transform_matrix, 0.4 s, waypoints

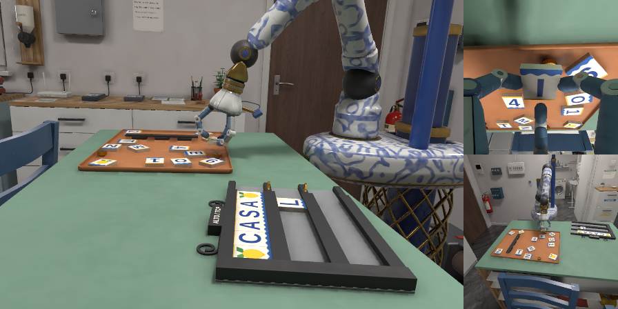R 520 96 49, 29 -2 -96, 53 83 15, 44, tips 0 -33 134, 26 17 133, -22 13 130. Base. Camera 593 1081 259, -12 -96 -24, -99 12 4
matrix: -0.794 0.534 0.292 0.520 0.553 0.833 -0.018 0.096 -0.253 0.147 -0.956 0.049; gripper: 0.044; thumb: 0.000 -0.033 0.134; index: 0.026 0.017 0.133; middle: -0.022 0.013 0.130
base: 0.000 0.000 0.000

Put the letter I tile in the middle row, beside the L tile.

matrix: -0.771 0.569 0.287 0.462 0.586 0.810 -0.032 0.237 -0.250 0.143 -0.958 0.049; gripper: 0.029; thumb: 0.000 -0.029 0.133; index: 0.023 0.011 0.131; middle: -0.022 0.012 0.130
base: 0.000 0.000 0.001
